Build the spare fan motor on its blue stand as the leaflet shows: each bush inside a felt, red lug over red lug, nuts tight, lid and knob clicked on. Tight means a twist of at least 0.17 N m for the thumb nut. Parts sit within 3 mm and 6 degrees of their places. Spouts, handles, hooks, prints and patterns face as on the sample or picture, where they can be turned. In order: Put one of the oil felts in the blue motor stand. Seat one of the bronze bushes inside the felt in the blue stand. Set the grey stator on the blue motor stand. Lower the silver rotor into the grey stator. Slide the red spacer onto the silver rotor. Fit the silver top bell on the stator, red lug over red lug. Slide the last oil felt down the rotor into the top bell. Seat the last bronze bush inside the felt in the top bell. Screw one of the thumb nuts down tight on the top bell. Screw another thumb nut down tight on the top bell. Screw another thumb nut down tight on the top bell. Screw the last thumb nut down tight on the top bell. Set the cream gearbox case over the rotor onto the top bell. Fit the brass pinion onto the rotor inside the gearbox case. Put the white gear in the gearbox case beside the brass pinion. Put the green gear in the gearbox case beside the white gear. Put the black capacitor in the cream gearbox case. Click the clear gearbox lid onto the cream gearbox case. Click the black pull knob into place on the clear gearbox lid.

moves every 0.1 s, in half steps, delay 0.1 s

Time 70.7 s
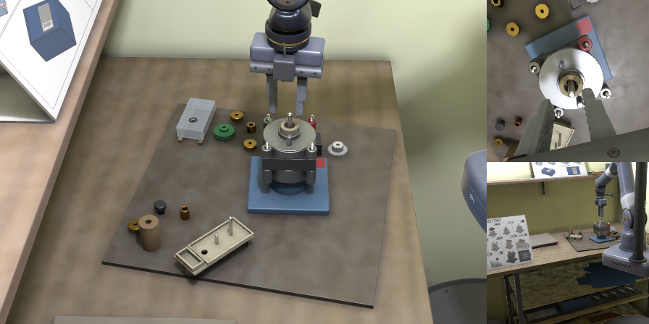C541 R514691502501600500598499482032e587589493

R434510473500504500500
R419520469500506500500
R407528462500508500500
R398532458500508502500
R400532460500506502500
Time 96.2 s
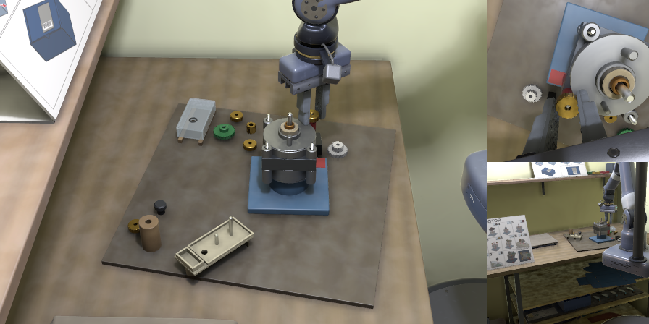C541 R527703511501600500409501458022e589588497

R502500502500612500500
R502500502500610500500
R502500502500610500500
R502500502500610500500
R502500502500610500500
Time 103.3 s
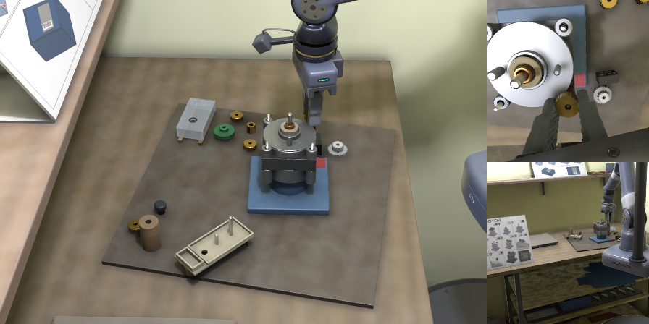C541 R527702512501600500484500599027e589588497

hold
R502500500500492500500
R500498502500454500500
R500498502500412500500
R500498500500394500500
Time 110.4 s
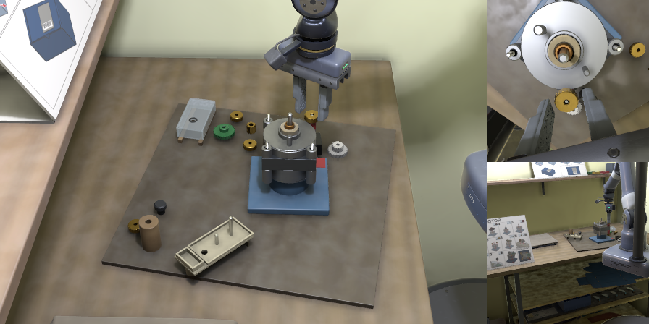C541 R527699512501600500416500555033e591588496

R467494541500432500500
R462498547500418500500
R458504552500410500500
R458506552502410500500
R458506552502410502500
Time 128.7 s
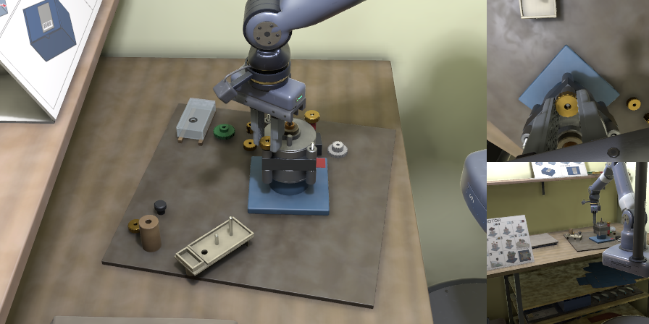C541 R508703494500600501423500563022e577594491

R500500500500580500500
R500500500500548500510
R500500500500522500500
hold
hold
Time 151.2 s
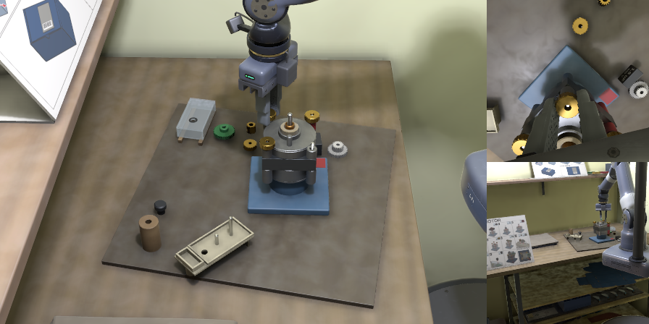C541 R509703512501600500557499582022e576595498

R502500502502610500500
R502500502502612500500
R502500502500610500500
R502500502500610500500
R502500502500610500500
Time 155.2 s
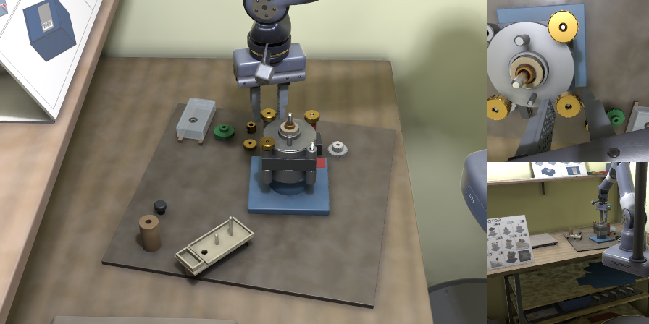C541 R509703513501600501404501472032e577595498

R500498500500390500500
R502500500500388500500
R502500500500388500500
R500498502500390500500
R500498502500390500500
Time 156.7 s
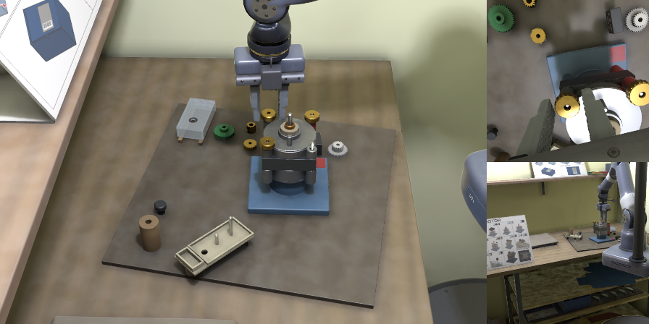C541 R509702513501600501599499511032e577595498

hold
hold
R502498500500500500468
hold
hold
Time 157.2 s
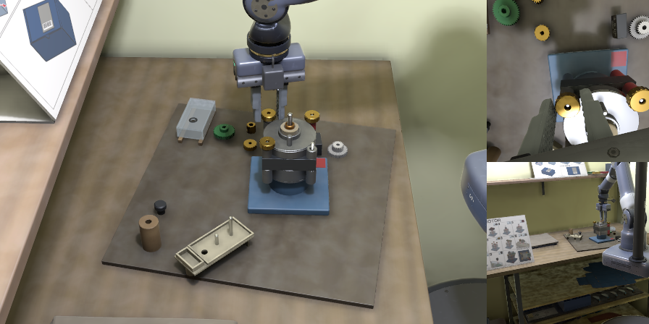C541 R509702513501600501599499517025e577595498

hold
hold
hold
R502500500500548500500
R502500500500594500500
R502500500500610500500
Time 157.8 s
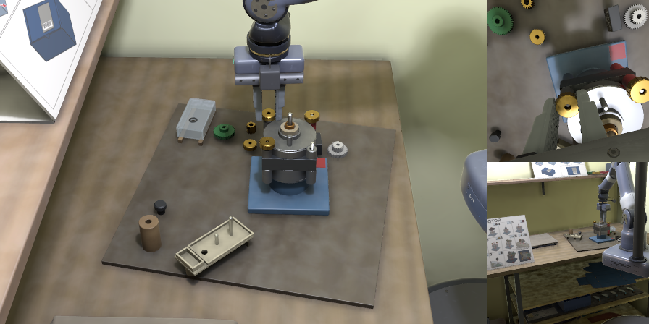C541 R509702512501600501600499493022e577595498

R502500502500610500500
R502500502500610500500
R502500502500612500500
R502500500500610500500
R502500500500610500500
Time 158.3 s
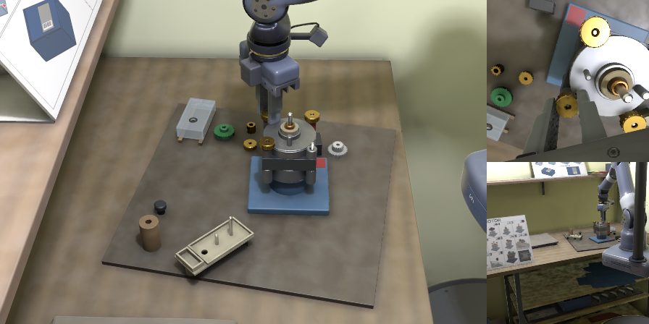C541 R509702512501600500545500411022e577595498

R502500502500610500500
R502500502500610500500
R502500502500610500500
R502500502500610500500
R502500502502610500500
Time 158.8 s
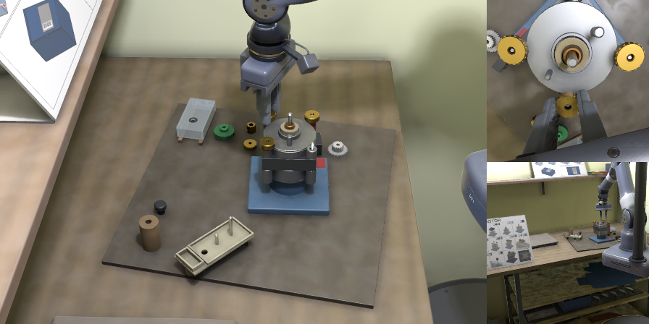C541 R509702512501600500445501416022e577595498

R502500502502612500500
R502500502500610500500
R502500502500612500500
R502500502500610500500
R502500502500610500500
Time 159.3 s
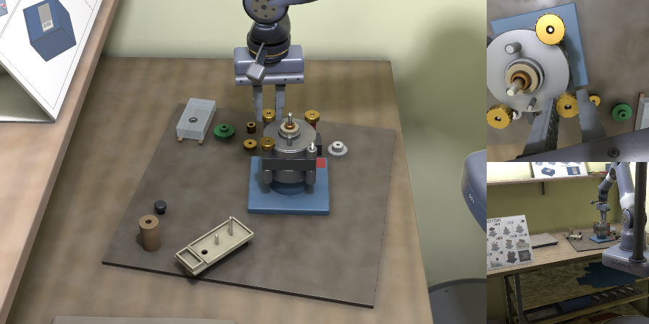C541 R509703512501600500401501516022e577595498

R502500502500610500500
R502500502500612500500
R502500502500612500500
R502500502500606500500
R502500502500578500500
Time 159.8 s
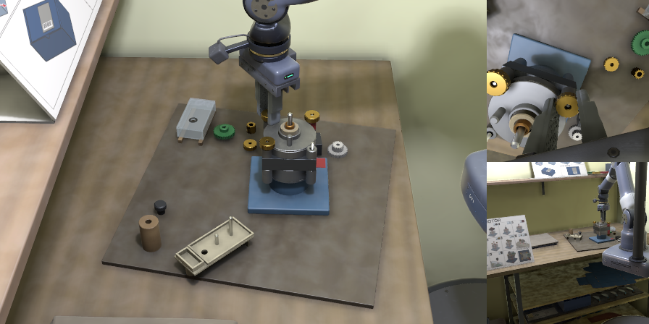C541 R509703512501600500454500589022e577595498

R502500502500546500510
R502500502500522500500
hold
hold
R500500500500492500500
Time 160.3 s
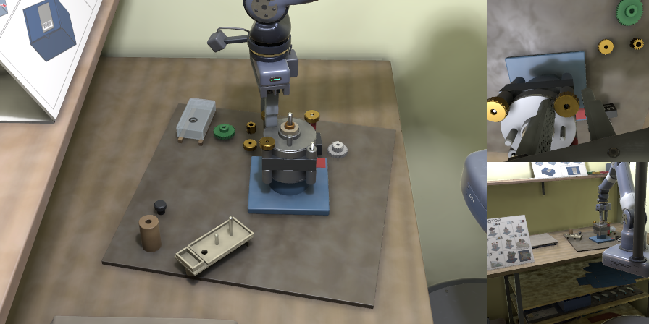C541 R509703513501600500484500599032e577595498

R500498500500454500500
R502498500500412500500
R502498500500392500500
R502498500500390500500
R500498500500388500500
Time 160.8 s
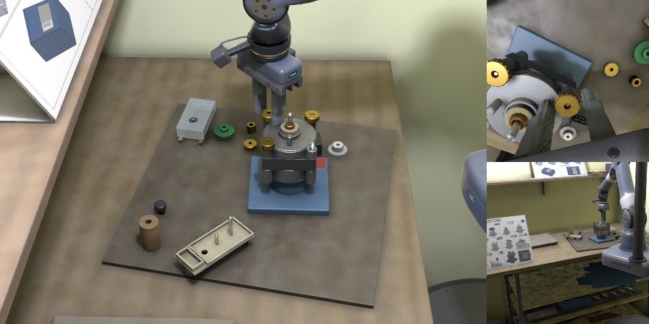C541 R509703513501600501427500569032e577595498

R502498500500388500500
R502500500500388500500
R502500500500388500500
R500498500500392500500
R500498500500390500500
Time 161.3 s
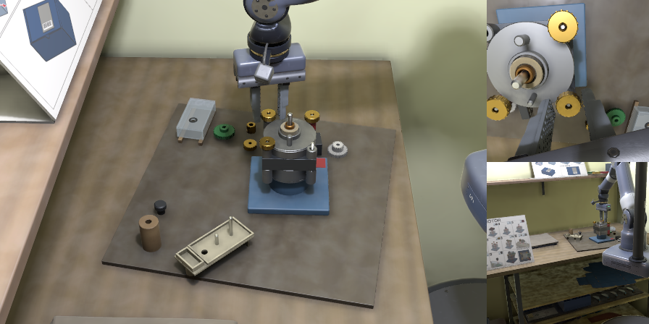C541 R509703513501600501404501472032e577595498

R500498500500388500500
R502500500500390500500
R502500500500390500500
R502500500500388500500
R500498500500388500500
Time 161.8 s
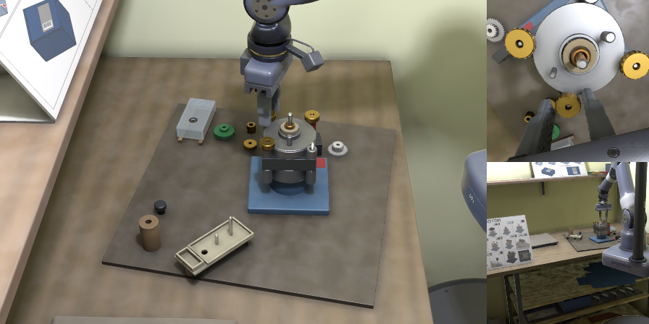C541 R509703512500600501476501403032e577595498

R500498502500390500500
R502500502500390500500
R502500500500390500500
R502498500502388500500
R502498500502390500500
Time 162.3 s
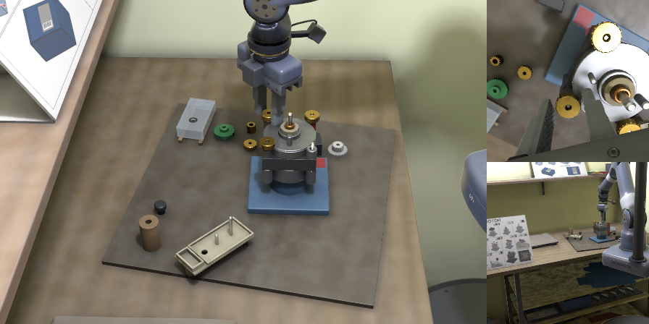C541 R509703513501600500572500430032e577595498

R502500500500390500500
R500500500500394500500
R500498500500422500500
R500498500500452500500
R502500500500478500500
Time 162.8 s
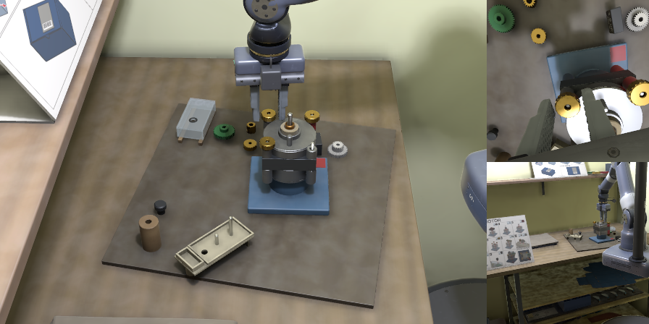C541 R509702513501600501599499511032e577595498

R502500500
hold
R500498500500500500468
hold
hold
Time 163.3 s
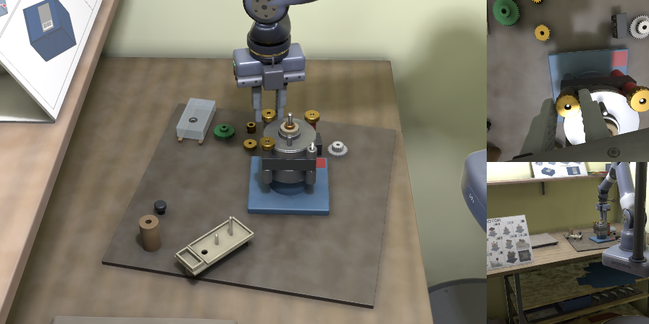C541 R509702513501600501599499517023e577595498

hold
hold
hold
R502500500500546500500
R502500500500592500500
R502500500500610500500
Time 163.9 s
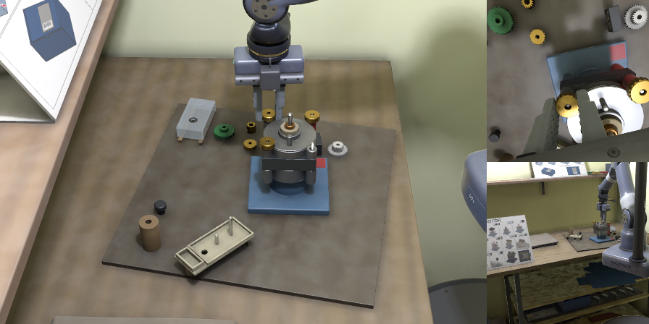C541 R509702513501600501600499494022e577595498

R502500500500612500500
R502500500500610500500
R502500500500610500500
R502500500500612500500
R502500502500610500500
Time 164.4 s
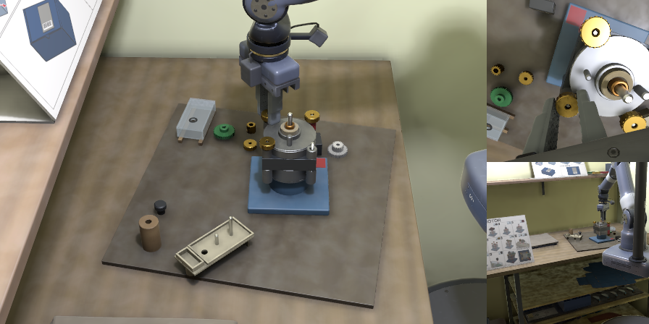C541 R509703512501600500544500410022e577595498

R502500502500610500500
R502500502500612500500
R502500502502612500500
R502500502502612500500
R502500502500612500500
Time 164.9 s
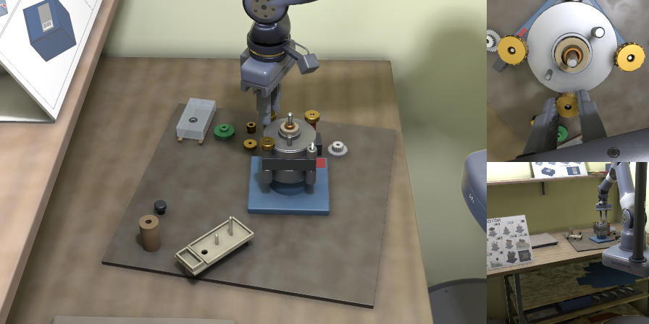C541 R509703512501600500445501417022e577595498

R502500502500610500500
R502500502502610500500
R502500502502610500500
R502500502500610500500
R502500502500612500500
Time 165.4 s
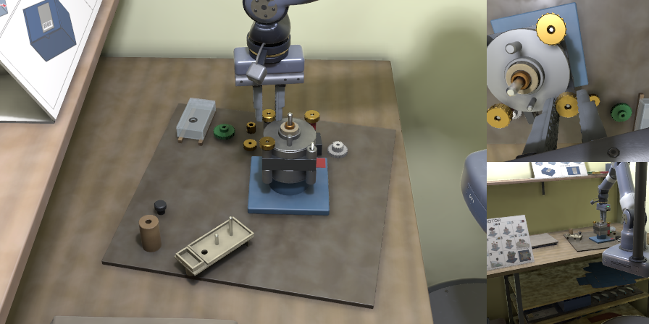C541 R509703512501600500400501505022e577595498

R502500502500612500500
R502500502500610500500
R502500502500610500500
R502500502500606500500
R502500502500578500500
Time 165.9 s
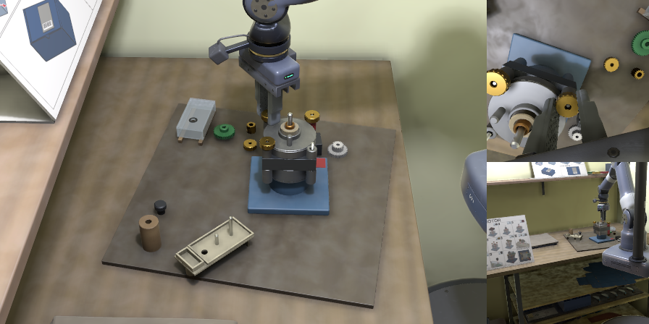C541 R509703512501600500453500589022e577595498

R502500502500548500510
R502500502500522500500
hold
hold
R502498500500492500500
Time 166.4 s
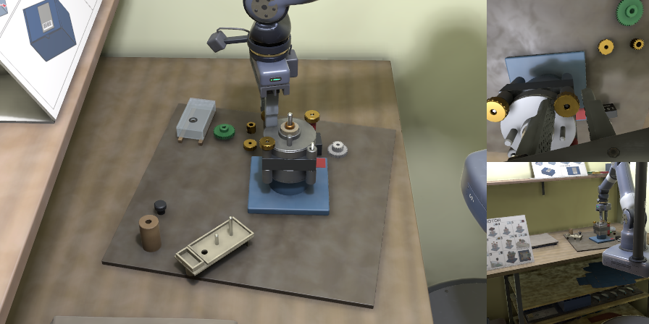C541 R509703513501600500483500599032e576595498

R502498500500454500500
R500498500500412500500
R500498500500392500500
R502498500500390500500
R502498500500390500500
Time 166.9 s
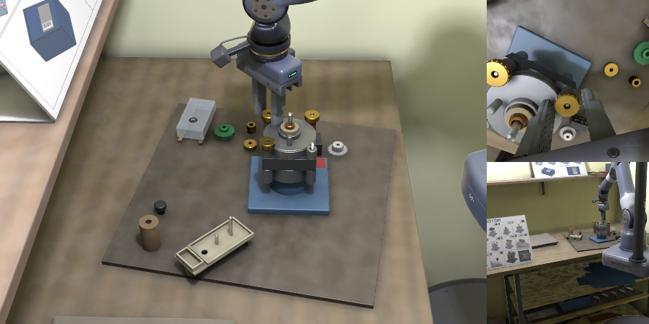C541 R509703513501600500427500568032e576595498

R500498500500390500500
R500498500500388500500
R502500500500388500500
R502500500500390500500
R502498500500390500500
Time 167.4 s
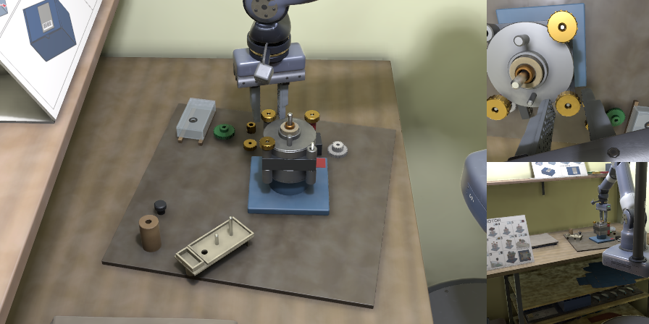C541 R509703513501600501404501471032e577595498

R500498500500390500500
R500500500500388500500
R502500500500390500500
R502498500500390500500
R502498500500390500500
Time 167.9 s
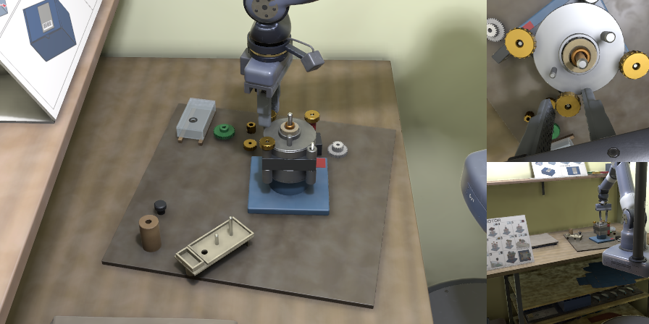C541 R509702512500600501476501403032e577595498

R500500502500390500500
R500500502500390500500
R502498500500388500500
R502498500502388500500
R502500500502390500500
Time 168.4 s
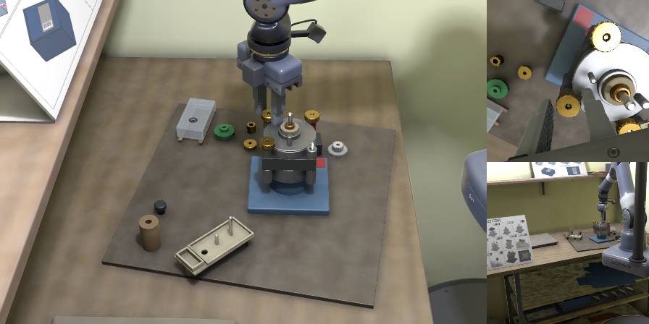C541 R509702513500600501579500438032e577595498

R502500500500388500500
R500498500500392500500
R500498500500422500500
R502500500500452500500
R502500500500480500500
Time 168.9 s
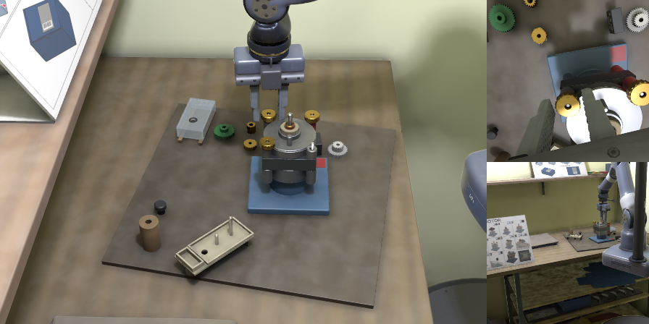C541 R509702513501600501599499511032e577595498

hold
R500498500500500500500
R500498500500500500468
hold
R502500500
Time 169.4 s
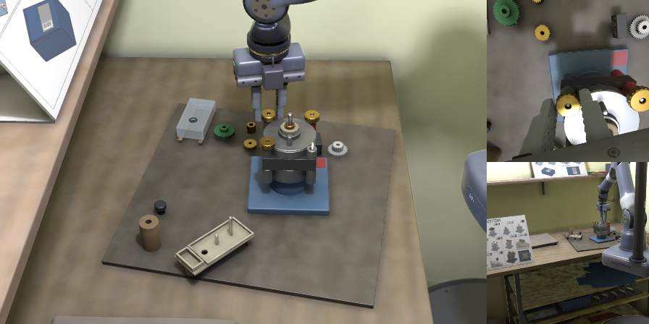C541 R509702513501600501599499517024e577595498

hold
hold
hold
R502500500500544500500
R502500500500586500500
R502500500500602500500
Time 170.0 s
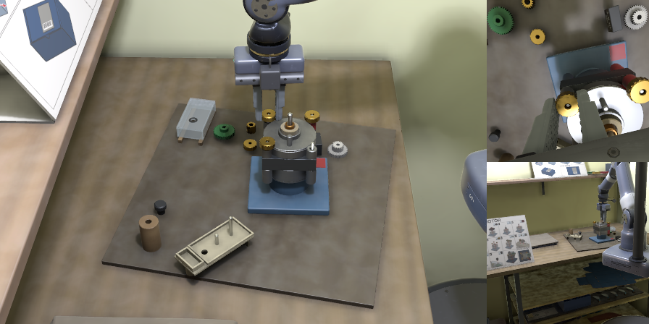C541 R509702513501600501600499494023e577595498

R502500500500602500500
R502500500500604500500
R502500500500604500500
R502500500500604500500
R502500500500604500500
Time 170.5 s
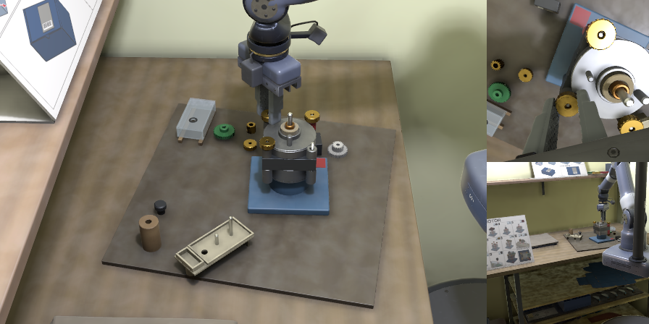C541 R509702512501600501552500414022e577595498

R502500500500606500500
R502500502500604500500
R502500502500604502500
R500500502500602502500
R502500502500604500500
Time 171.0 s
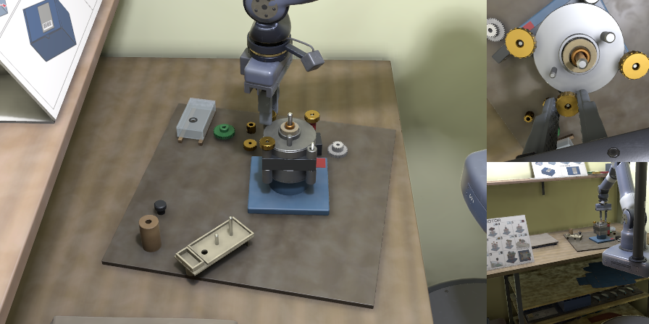C541 R509702512501600501457501410022e577595498

R502500502500604500500
R502500502500604500500
R502500502500602500500
R502498502500604500500
R502498502500602500500
